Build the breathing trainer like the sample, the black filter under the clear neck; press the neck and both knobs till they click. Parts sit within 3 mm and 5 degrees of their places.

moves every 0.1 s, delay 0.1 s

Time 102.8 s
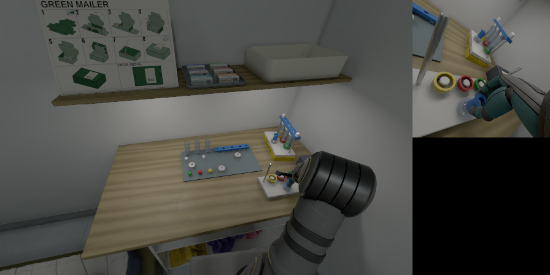C540 R598656363500600500556499583017t513522605i518552605m503551606e554555293

Rt500499500m500502500
Rt500499500i500502500m500502500
R500498500t500499500i500503500m500503500
R500491500t500495499i500506500m500507500
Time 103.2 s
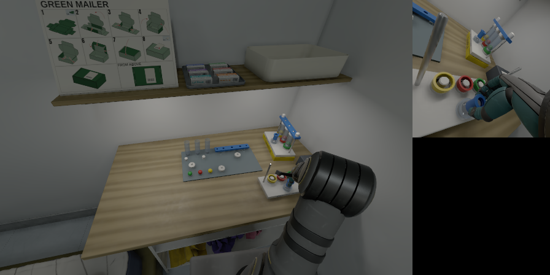C540 R598656363500600500556499583022t513519605i518554605m503554605e553555293

R500481500t500498499i500503500m500504500
R500465500t500494500i500507501m500508500
R499452501500499500500t499493500i500509500m500509500
R495442504500496500500t499495500
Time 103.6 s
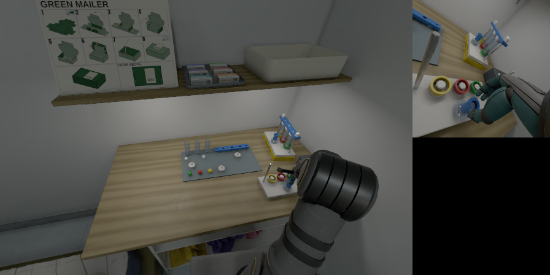C540 R598647363501600500556499583037t513513604i518562606m503563605e550552289

R488439508501494500500
R474446517501492500500i499502500
R462458525501491500500
R450476533501490500500m501500500
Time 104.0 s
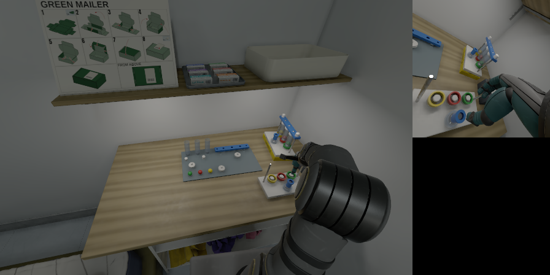C540 R593631366501600502551498586043t513511604i518567605m503567605e545550283

R444490537501489500500
R441500539501488500500
R441504540501488500500
R441505540501488500500
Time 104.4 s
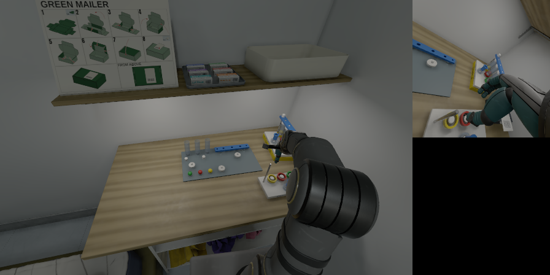C540 R576627377501600502540497592044t512511604i517567605m504567605e542549284

R441506539501488500500
R440506539501487500500
R440505539502487500500
R440505540502487500500
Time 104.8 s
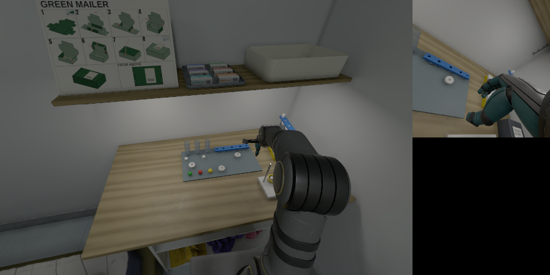C540 R557629390501600503527497596044t512511604i517567605m504567605e540552291

R441505540502488500500
R441506540501488500500
R441506539501488500500
R441506539502488500500
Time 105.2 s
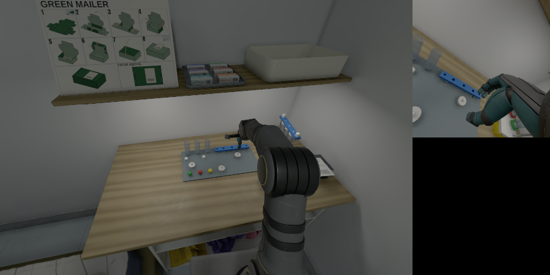C540 R538631403500600505514495599044t512511604i517567605m504567605e536556300

R441505539502488500500
R441505539502488500500
R441505539502489500500
R444506537502490500500
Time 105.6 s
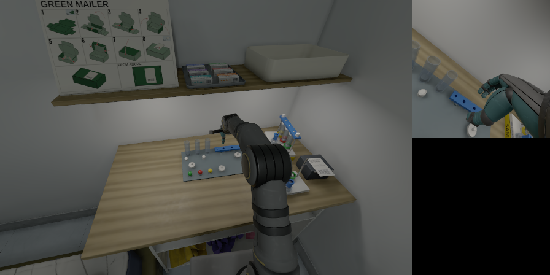C540 R516633417500600506499494600044t512511604i517567605m504567605e530567313

R448507534501492500500
R461511526501494500500
R474515517501495500500
R487516509
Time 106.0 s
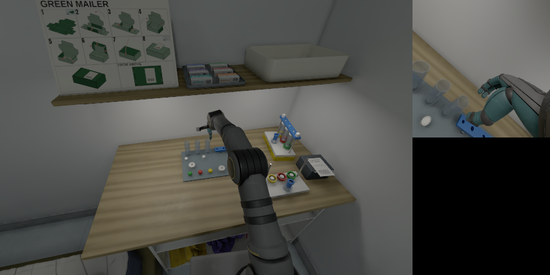C540 R502637428500600507491493599044t512511604i517567605m504567605e525580324

R495514504
R499510501
R501507500
R501505500
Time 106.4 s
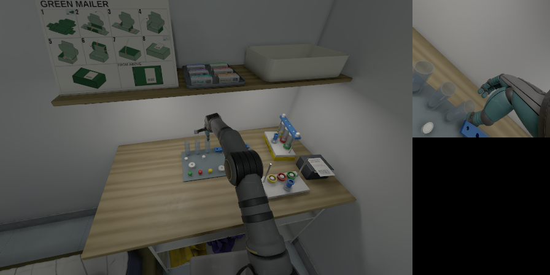C540 R501640427500600507490493599044t512511604i517567605m504567605e524581322

hold
hold
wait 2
R500503498
R499506496
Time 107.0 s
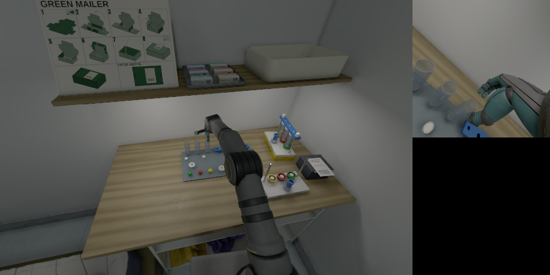C540 R501641427500600507490493599044t512511604i517567605m504567605e524582323

R499514496
R500521497
R501528499499500501500
R501530500t500503500i500497500m500497500
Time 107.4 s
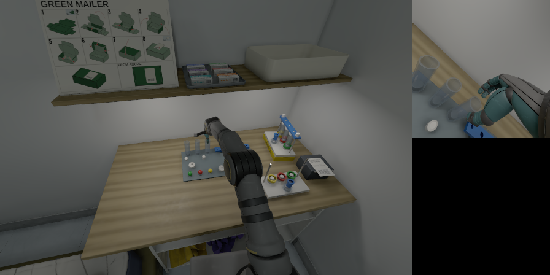C540 R500646429499600507489493599044t512511604i517567605m504567605e524583326

R501526500t500505500i500495500m500495500
R500518500500500500500t500505500m500495500
R500511500t500505500i500495500m500495500
Rt500504500i500495500m500495500
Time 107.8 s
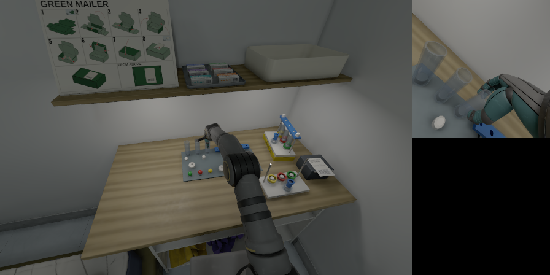C540 R500653426499600506490493599036t513515604i517563605m504563605e524585324

R501502500t500504500i500496500m500495500
Rt500504500i500496500m500494500
Rt500499500i500495500m500499500
Rt500501500i501500500m500499499
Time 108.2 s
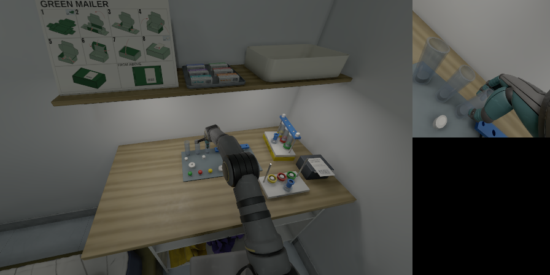C540 R500655426499600507490493599028t513518604i517558605m504558606e523585324

Rt500506499i500498499m500497499
Rt501512498i500496499m500496499
R501494500
R501483499i500495499m500495499
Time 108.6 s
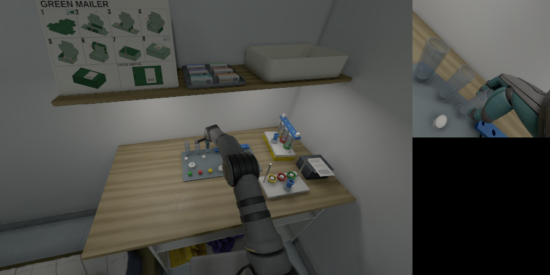C540 R500655429499600507489493599026t513519604i518557605m504557606e523586327

R509473494500502500500
R523468485500504500500i500494498
R538467475500506500500m500495498
R549468468500507500500
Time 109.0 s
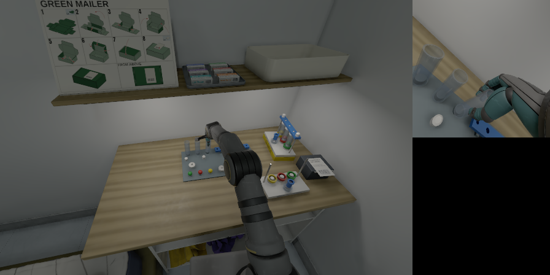C540 R502649427499600507491493599026t513519604i518557605m504557606e525581325

R554469465500508500500t500511498m500495498
R556470464500509500500t500513497i499494499
R557470463500510500500t501514496i499493498m500494498
R557470463500510500500
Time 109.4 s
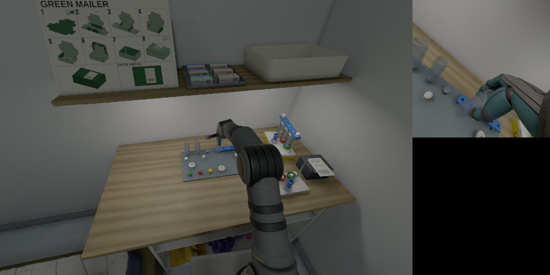C540 R518638414500600507500493600025t513519605i518556605m503557606e530566312

R557470463499511500500
R557470463499511500500
R556470464499511500500
R556470464499511500500
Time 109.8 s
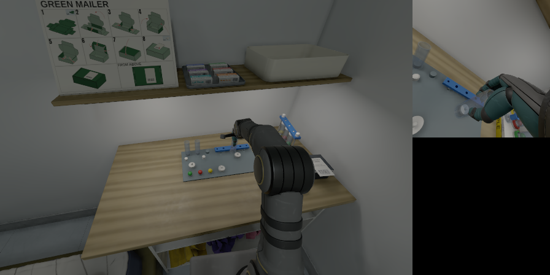C540 R536629402500600508511492599025t513519604i517556605m503557606e536556300

R556470464500511500500
R557470464500511500500
R557470463500510499500t500511498i500494499m501495498
R557470464499510500500t499510498i500495499
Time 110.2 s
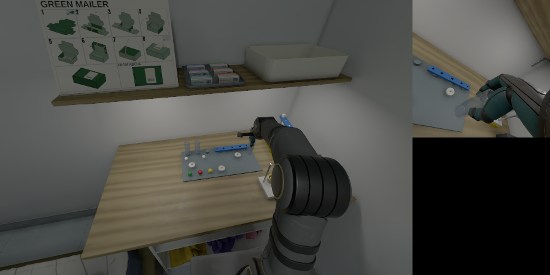C540 R554619391501600508523492597025t513519604i517556605m503557606e539550288

R556479464499510500500t499509498
R556493465499510500500
R547516470500509500500t500510498m500495499
R534539479500508499500
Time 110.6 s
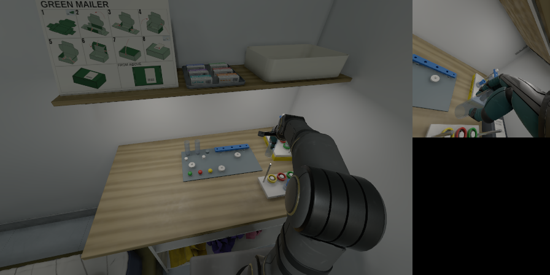C540 R572612379502600507534493594026t512519604i518556605m504557605e540548279

R519556488
R508564495
R503559498500502500500
R501549500
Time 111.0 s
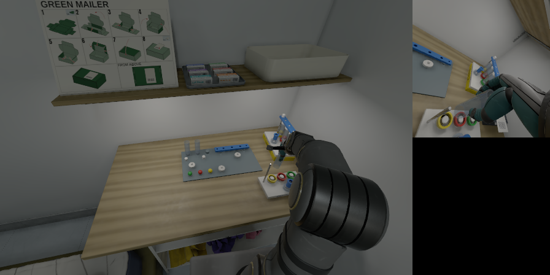C540 R581627374503600507540492591026t512519604i518556605m504557606e542549281

R500535500
R500524500500500500500
R500515500
R500509501
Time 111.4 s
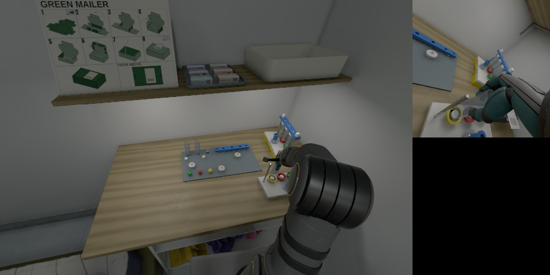C540 R581641374503600507541492591026t512519604i518556605m504557606e545551288

R500506501
R500504501
Rt501510498
hold
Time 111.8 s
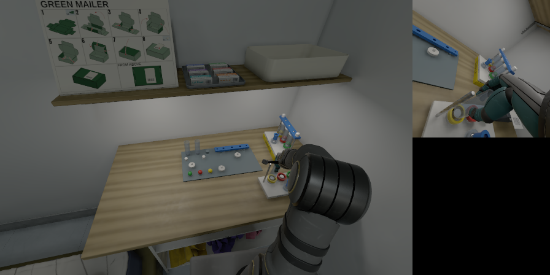C540 R581643374503600507541492591026t512519604i518556605m504557606e545551289

hold
R500500500
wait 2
R501501500
R502502500
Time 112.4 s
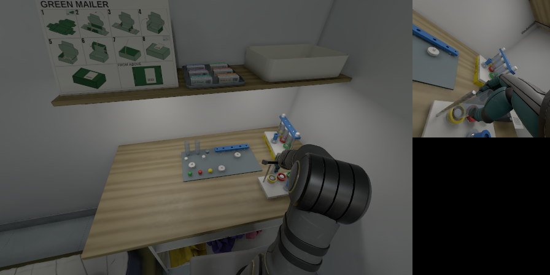C540 R581643374503600507541492591026t513519604i518556605m504557606e546551289

R503504500
R503504500
R502506500
R501507500
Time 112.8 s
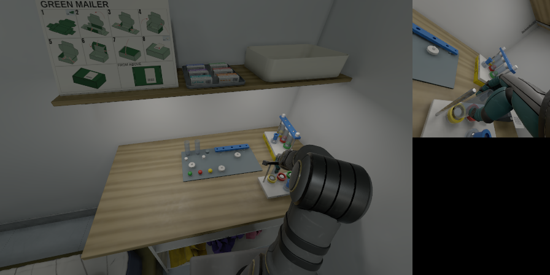C540 R582645374503600507541492591026t513519604i518556605m504557606e547552289

R499510500
R499512500
R498514500
R498515501
